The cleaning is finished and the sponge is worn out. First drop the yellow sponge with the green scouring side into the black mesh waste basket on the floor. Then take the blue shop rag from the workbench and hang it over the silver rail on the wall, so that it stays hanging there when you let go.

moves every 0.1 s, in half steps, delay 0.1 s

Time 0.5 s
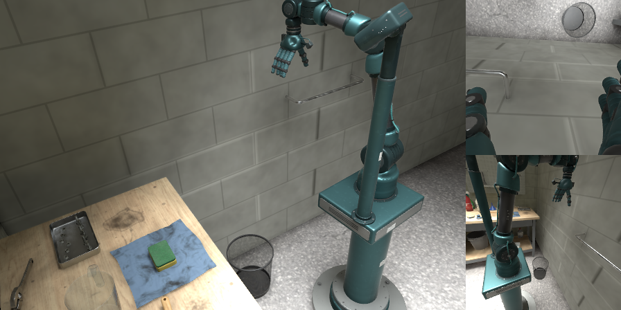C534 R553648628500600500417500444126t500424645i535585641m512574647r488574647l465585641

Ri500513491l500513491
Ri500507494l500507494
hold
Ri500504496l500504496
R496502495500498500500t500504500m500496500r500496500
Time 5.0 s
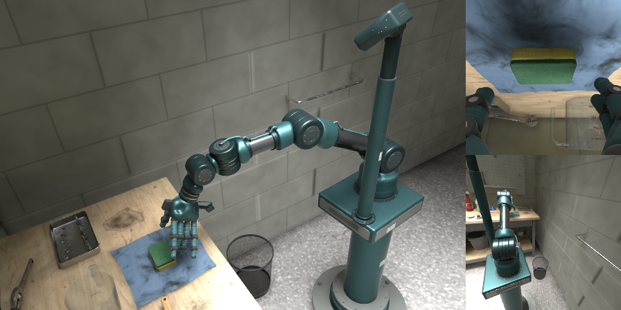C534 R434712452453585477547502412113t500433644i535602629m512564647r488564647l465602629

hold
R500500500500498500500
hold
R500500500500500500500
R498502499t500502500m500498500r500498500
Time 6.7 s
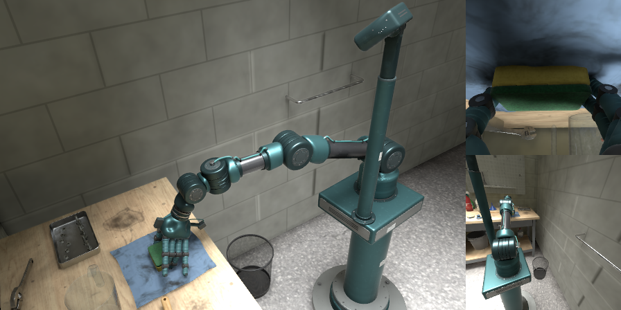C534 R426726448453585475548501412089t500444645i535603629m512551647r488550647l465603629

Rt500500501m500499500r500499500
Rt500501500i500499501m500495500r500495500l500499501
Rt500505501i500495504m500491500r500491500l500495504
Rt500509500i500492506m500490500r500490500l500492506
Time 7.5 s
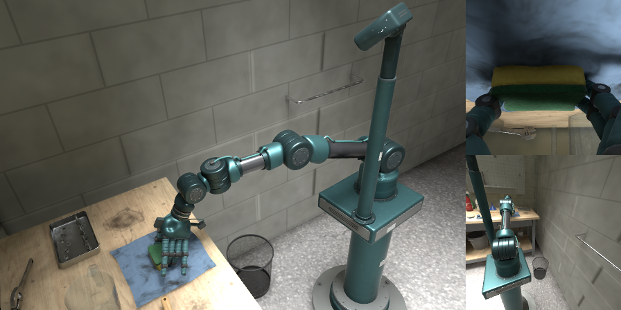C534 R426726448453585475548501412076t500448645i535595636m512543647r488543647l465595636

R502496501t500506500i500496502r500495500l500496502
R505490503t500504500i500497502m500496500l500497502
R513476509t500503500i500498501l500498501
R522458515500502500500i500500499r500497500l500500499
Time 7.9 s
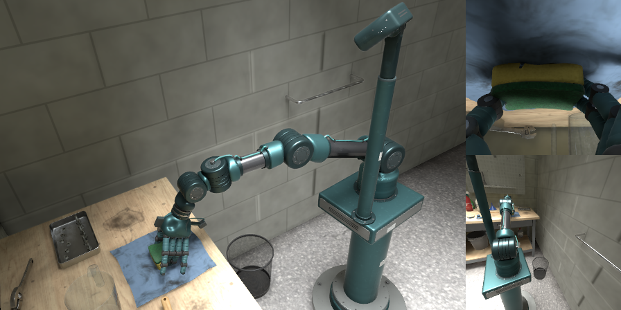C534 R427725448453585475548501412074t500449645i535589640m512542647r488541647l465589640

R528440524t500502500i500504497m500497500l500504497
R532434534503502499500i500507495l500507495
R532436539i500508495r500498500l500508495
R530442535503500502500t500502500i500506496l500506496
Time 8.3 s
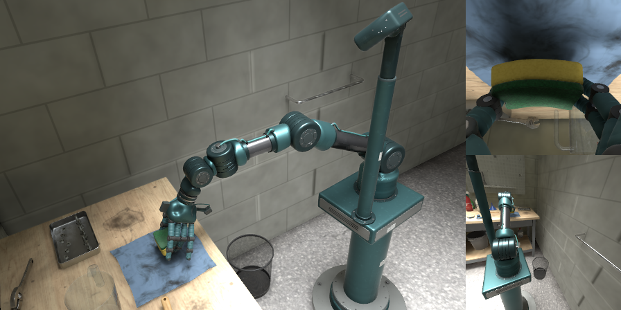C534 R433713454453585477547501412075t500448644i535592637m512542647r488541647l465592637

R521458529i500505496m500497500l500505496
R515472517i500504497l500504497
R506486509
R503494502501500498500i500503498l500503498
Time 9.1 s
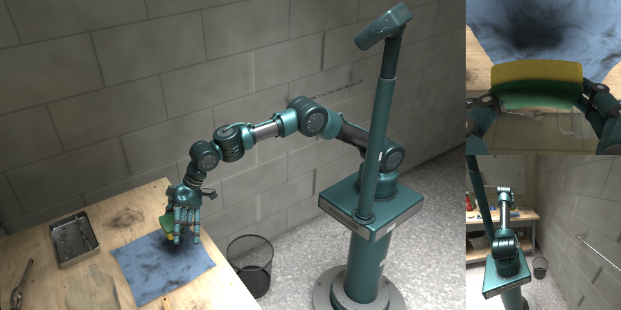C534 R437705459452585478547503412076t500448644i535601631m512543647r488541647l465601631

R505500511501502498500m500497500
R512500525502504497500
R522500549503506495500
R533498573503506492500
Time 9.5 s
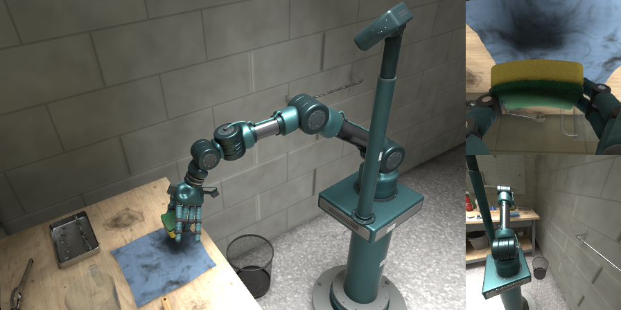C534 R439705463453586479545503411077t500448644i535600632m512544647r488542647l465601630

R542498594505508489500
R550498611506510487500
R553498618506512487500
R556496620506512485500
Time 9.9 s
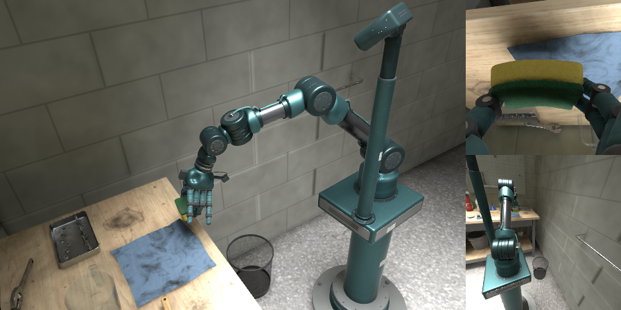C534 R448705483458590485540503408077t500448644i535600632m512543647r488542647l465601630

R556500620506512485500
R553504621506512485500
R553512621506514485500
R554518619506512485500
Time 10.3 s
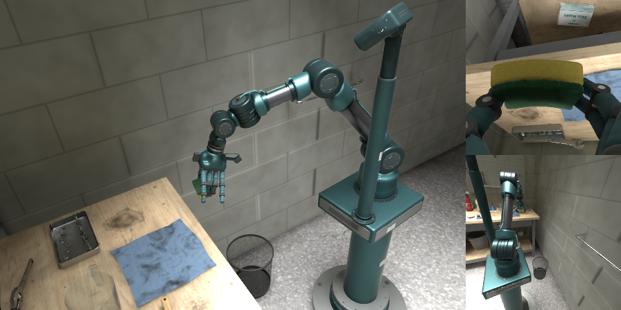C534 R460705509467594491532503405077t500448644i535600632m512543647r488542647l465601630

R554526616506512485500
R552534615506512485500
R550546611506512485500
R550554609505512486500
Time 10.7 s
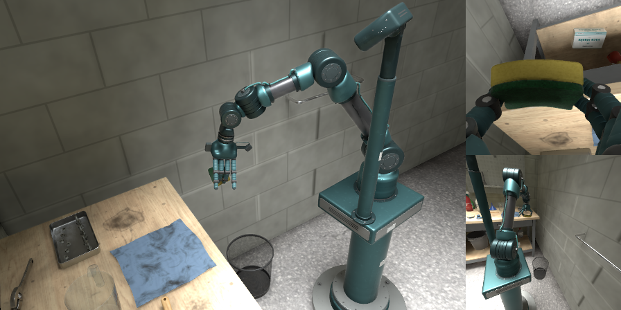C534 R472711533476597497524503403077t500448644i535600632m512543647r488542647l465601630

R547568605503512485500
R543576597502512487500
R540590590502512489500
R539596582502512494500
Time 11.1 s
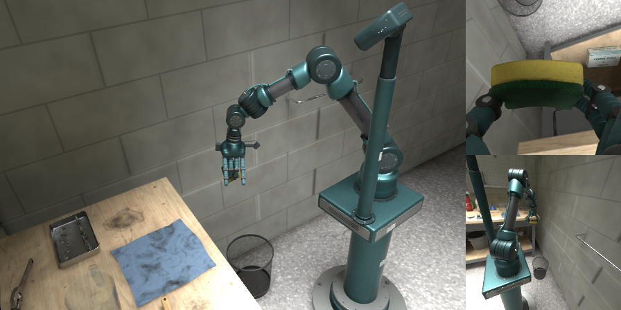C534 R482726554485599500516502401077t500448644i535599632m512543647r488542647l465601630

R534604574501512496500
R530608566501512496500
R525616556501512496500
R522620549501512496500
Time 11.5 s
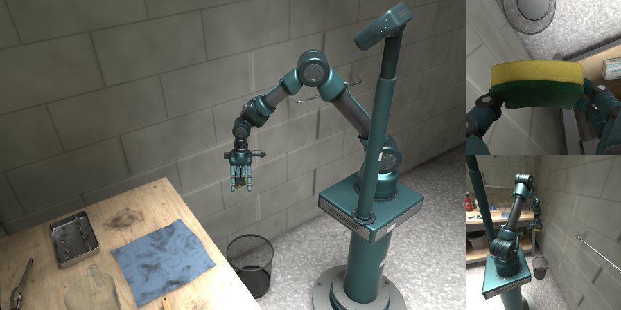C534 R489748569489599501507502400077t500448644i535599632m512543647r488542647l465601630

R518626541499512497500
R516626533499510497500
R513630528499510497500
R511630522499512497500
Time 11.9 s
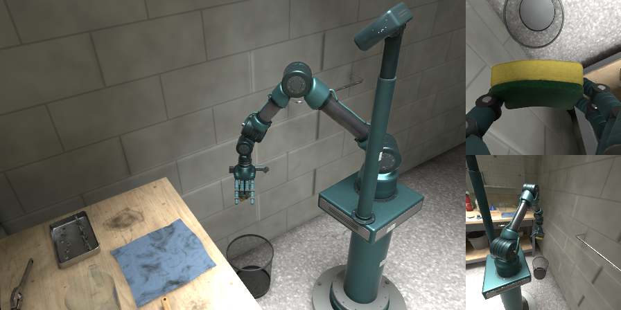C534 R492774577492600501499501400077t500448644i535599632m512543647r488542647l465601630

R509630518499512497500
R508632517499512497500
R506630516499510497500
R508632517499512497500
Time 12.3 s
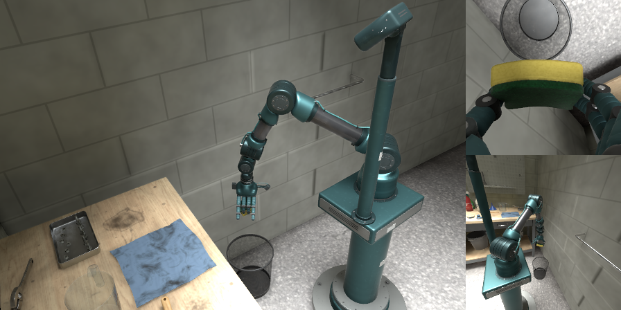C534 R494802581494600501491501400077t500448644i535599632m512543647r488542647l465601630

R508632517499512497500
R508632517498512499500
R508634517498512499500
R508630517499510497500
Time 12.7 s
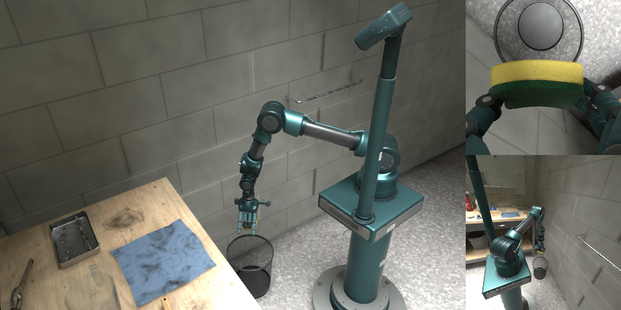C534 R496829585497600501482500402077t500448644i535599632m512543647r488542647l465601630

R508630517499510497500
R508626517499510497500
R507610514498510499500
R505588511500508500500
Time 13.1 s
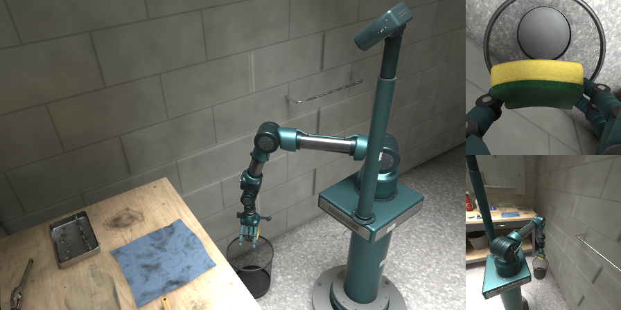C534 R497856588500600500475500403077t500448644i535599632m512543647r488542647l465601630

R503558507500506500500
R502534504
R502516501
R500504500
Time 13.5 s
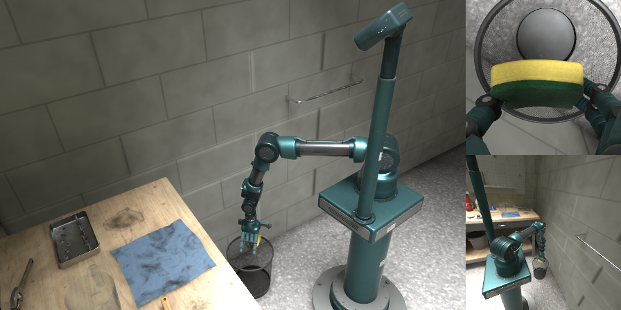C534 R498867590500600500471500404077t500448644i535599632m512543647r488542647l465601630

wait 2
Ri500503497
Rt500501500m500499500r500500499
Rt500498500m500505500r500507500
Rt500494500i500504496m500512500r500513500l500501499
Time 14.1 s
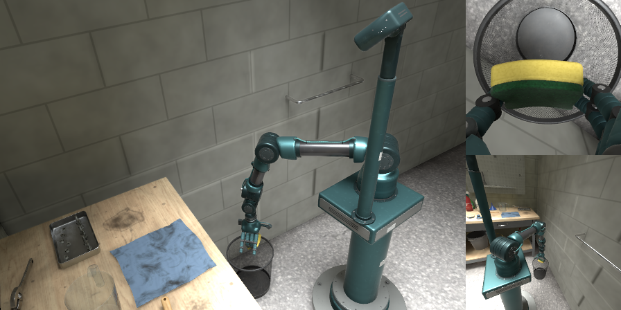C534 R498868590500600500471500404077t500447644i535599632m512544647r488542647l465601630

Rt500494500i500504496m500512500r500514500
Rt500494500m500511499r500512499
Rm500505500r500506499
Rt500498500m500502500r500502500
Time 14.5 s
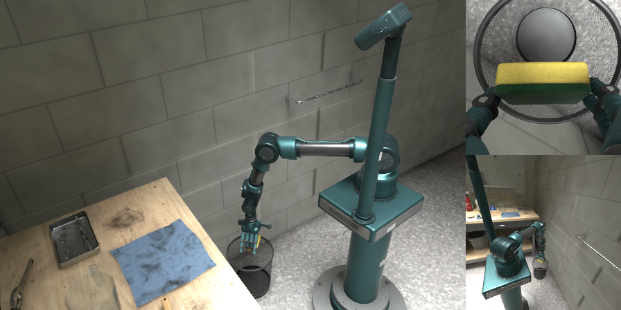C534 R498868590500600500471500404096t500442644i535599632m512556647r488556647l465602629

Rr500499500
Rm500499500
hold
hold
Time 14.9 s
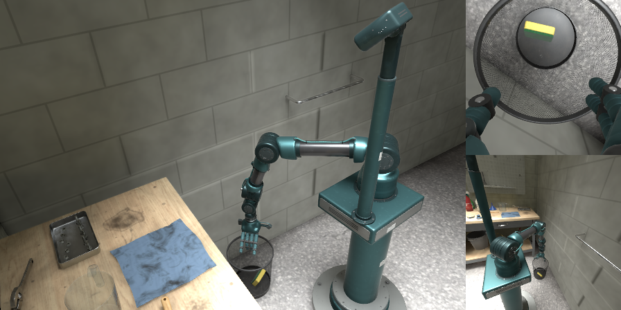C534 R498868590500600500471500404099t500441644i535599632m512558647r488558647l465602629

hold
hold
hold
hold
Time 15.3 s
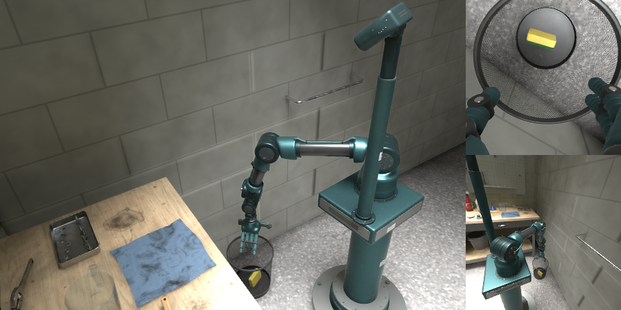C534 R498868590500600500471500404099t500440644i535599632m512558647r488557646l465602629

hold
hold
hold
hold
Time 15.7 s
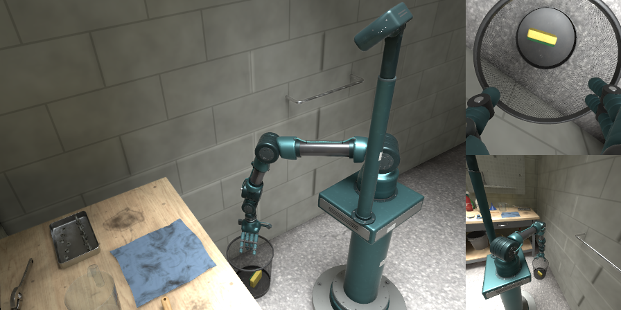C534 R498868590500600500471500404099t500440644i535599632m512558647r488557646l465602629

hold
hold
R499488497
R498474496500498500500
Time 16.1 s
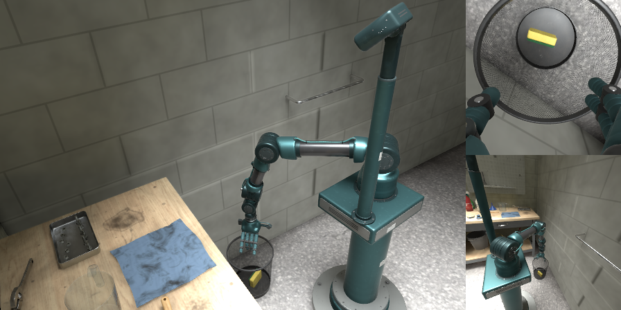C534 R498867590500600500471500404099t500440644i535599632m512558647r488557646l465602629

R496448492500496500500
R496424488502494501500t500501500i500503497m500498500r500498500
R495396482501490503500t500505500m500494500r500494500
R495378479501488503500t500508500m500491500r500491500
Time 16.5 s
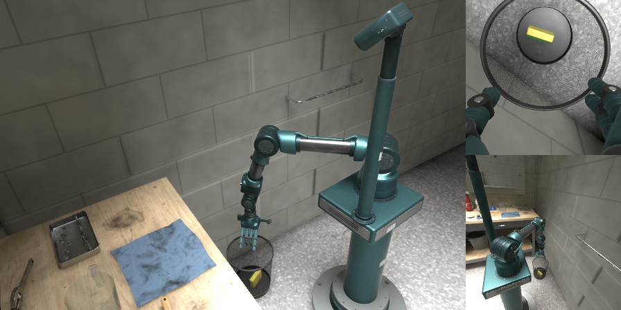C534 R497855588499600501475500403098t500441644i535599632m512557646r488557646l465602629

R495370479500488500500t500511500m500489500r500489500
R493368478500490500500t500510500m500489500r500489500
R493366478500490500500t500508500m500489500r500489500
R493370478502490501500t500506500m500495500r500495500
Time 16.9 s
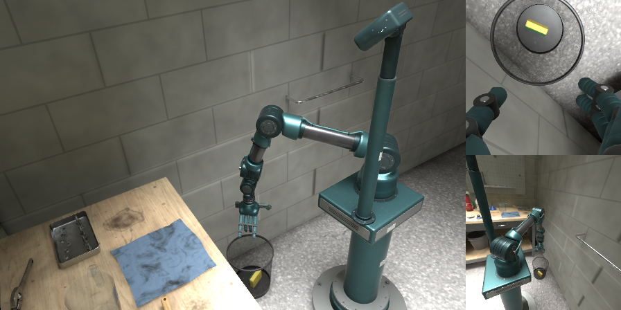C534 R496828583497600501483500401077t500449644i535599633m512545646r488545646l465602629

R495370479502488501500t500507500m500495500r500496500
R493368478499488502500t500504500m500499500r500499500
R493366478499488502500t500499500i500503497m500496500r500496500l500499501
R493368478500488500500t500498500i500504496m500499500r500499500l500501500
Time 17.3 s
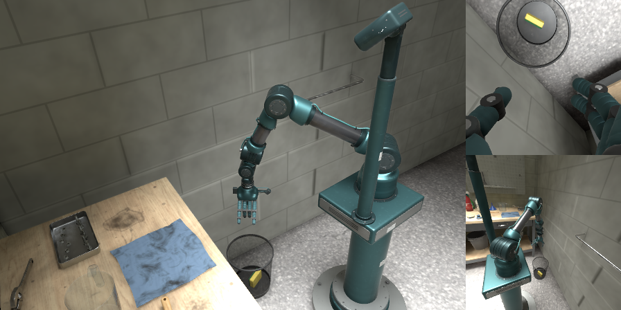C534 R495800579495600501491500400068t500454644i535598633m512540646r488540646l465602629

R496368478502488501500t500502500r500499500
R493368478502490501500t500505500
R494370477500490500500
R492370476500490500500t500501500
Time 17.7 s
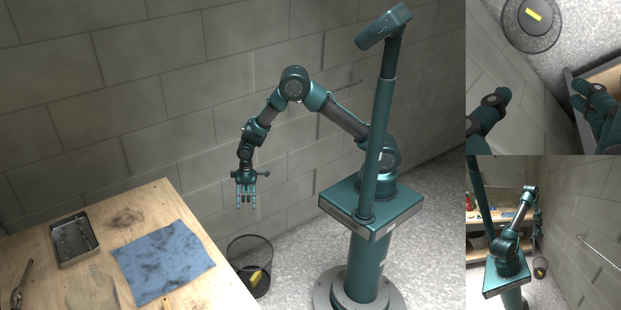C534 R494772574494600501499501400066t500455644i535598633m512539646r488539646l465602630

R492370473501488503500t500503500i500504497m500497500r500497500l500499500
R490374469501488503500t500501500i500505496m500501500r500501500l500501499
R488372461500488500500t500502500m500499500r500499500l500501499
R487374455500490500500m500501500r500501500
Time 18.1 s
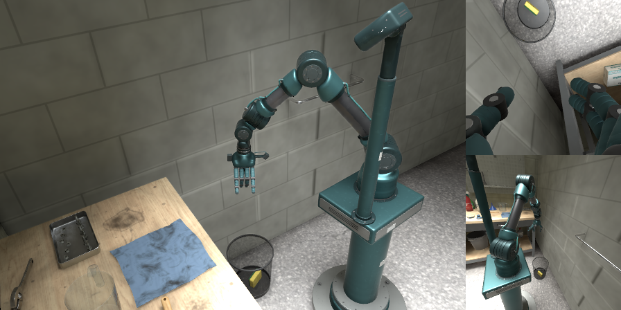C534 R492745568492600501508502400063t500457644i535601631m512538646r488538646l465600632

R484380446499490502500l500503497
R482384437501488503500l500503497
R478392425501488503500
R475402415499488502500
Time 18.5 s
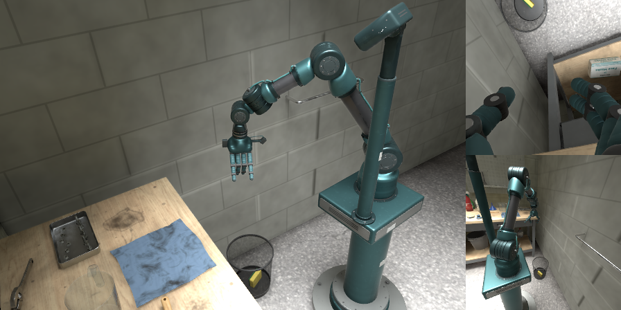C534 R488720556491600501516502401062t500458645i535602630m512538646r488538646l465600631

R472418406497488501500l500504497
R469428392499488502500
R468448384499490502500l500503498
R465464377499490502500
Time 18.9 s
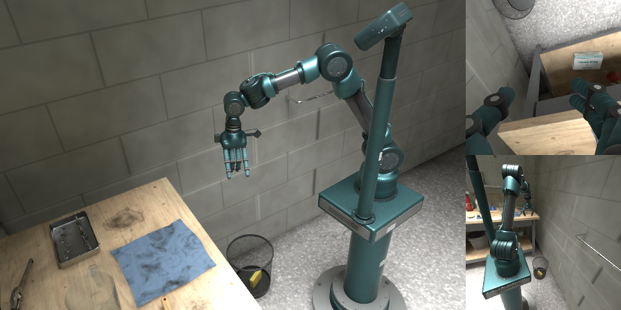C534 R482703535489599499524502403062t500458645i535602630m512539646r488538646l465603629

R463482373499488502500
R463496373498488503500l500499501
R463506373496488502500
R464512372496488502500
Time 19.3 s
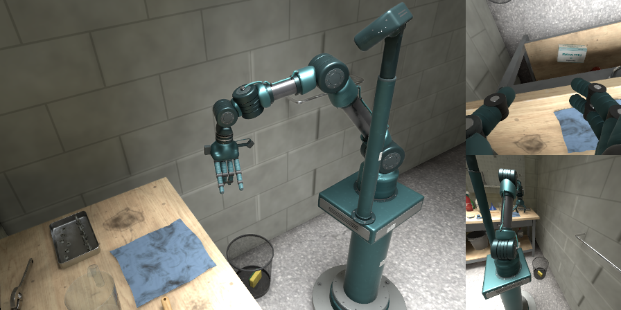C534 R475700509488599498532502405062t500458645i535602630m512539646r488538646l465602630

R464516372498488503500
R464514372498488503500
R463514373496488502500
R463516373497488501500
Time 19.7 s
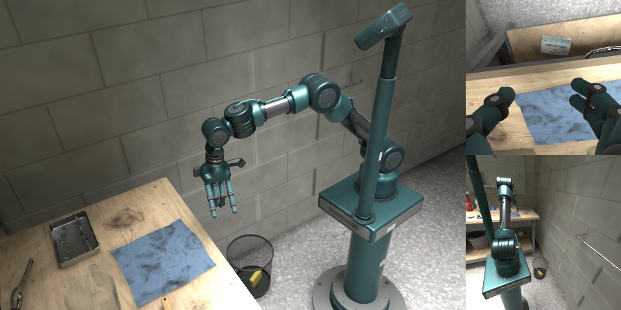C534 R467702482487599495540501408062t500458645i535602630m512539646r488538646l465602629

R463526376499488502500
R467538381498490503500
R473548404498490503500
R477552427498492503500
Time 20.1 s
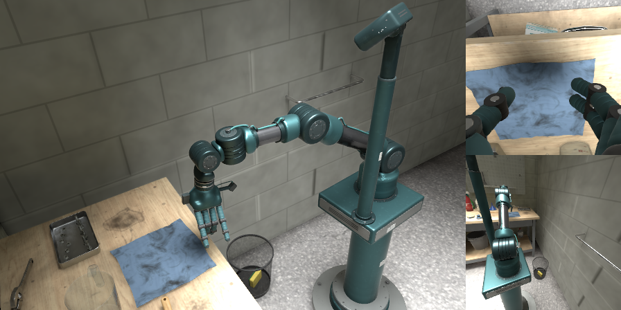C534 R460708457487599493547500412062t500458645i535602630m512539646r488538646l465602629

R485544454499494502500
R491528474
R496514488
hold
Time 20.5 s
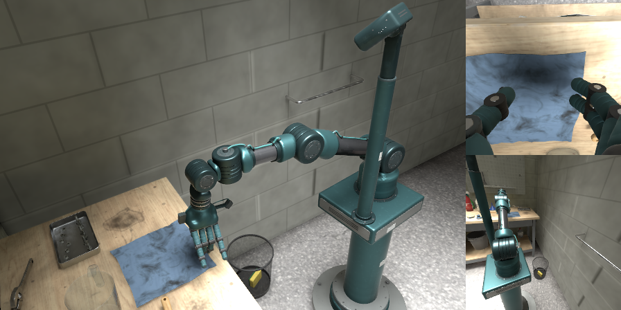C534 R457716448486599493550500413062t500458645i535602630m512539646r488538646l465602629

hold
hold
R498506499
R497516498498498499500
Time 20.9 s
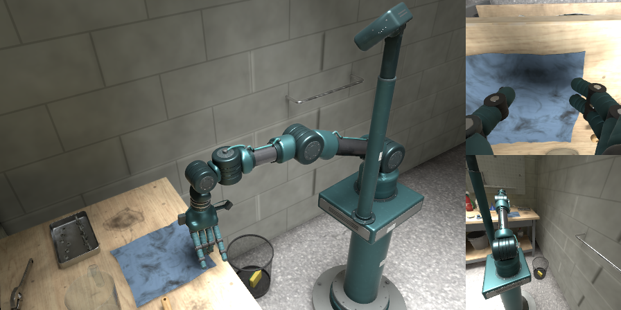C534 R457717448486599492550500413062t500458645i535602630m512539646r488538646l465602629

R493530496
R492538494498500499500
R493542493497500501500
R493538496496500499500
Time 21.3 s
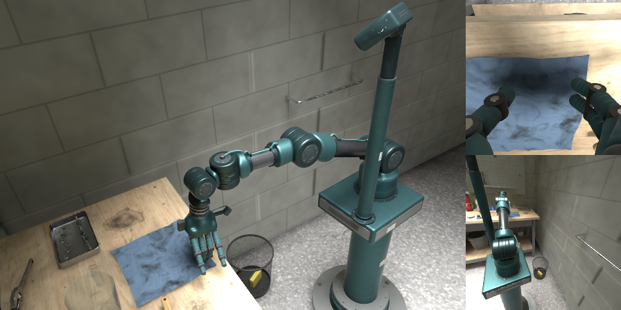C534 R456723447487599491550499414062t500458645i535602630m512539646r488538646l465602629

R497528498
R497522501
R498510499500498500500
hold
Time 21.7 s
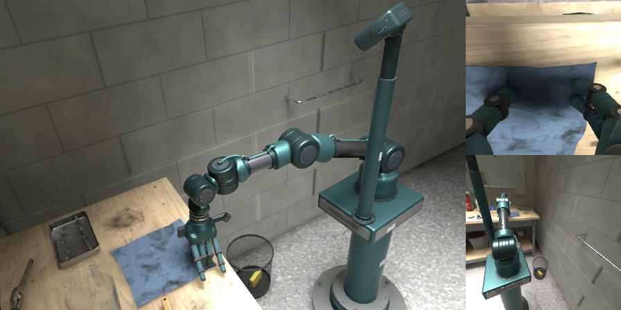C534 R455729446487599490551497414062t500458644i535602630m512539646r488538646l465602629

Rt500501500
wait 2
R500504500t500504500m500497500r500497500
Rt500505500m500495500r500495500
R500504500498500499500
Rt500505500m500495500r500495500
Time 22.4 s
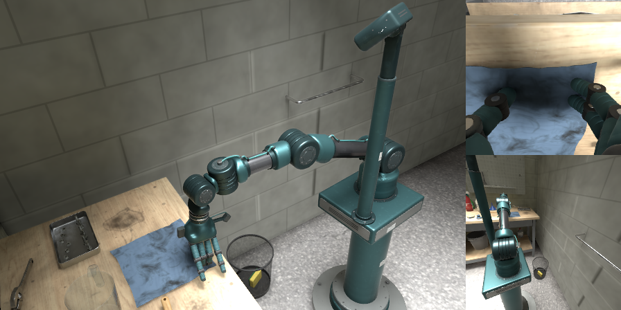C534 R455729446487599490551497414059t500459644i535602630m512537646r488536646l465602629

Rt500505500m500495500r500495500
Rt500505500m500495500r500495500
Rm500495500r500495500
R501506498498500499500t500505500m500495500r500495500
